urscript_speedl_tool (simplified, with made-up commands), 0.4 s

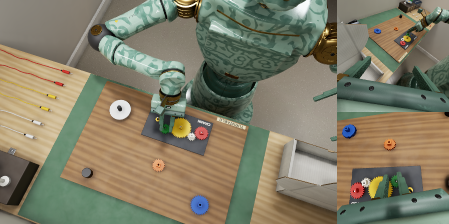R 2 869 280, -8 85 -51, -99 0 16, 22. L 454 686 251, -76 63 -15, -22 -4 97, 110. Base. Camera 1739, 1 93 36, 100 -1 0

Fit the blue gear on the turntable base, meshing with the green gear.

right: speedl(in_tool([0.165, -0.105, 0.052, -0.03, -0.06, 0.04]), a=5)
right: rq_move(186)
left: speedl(in_tool([0.000, 0.000, 0.000, 0.00, 0.00, 0.00]), a=5)
left: rq_move(0)
set_base([0.000, 0.000, 0.000])
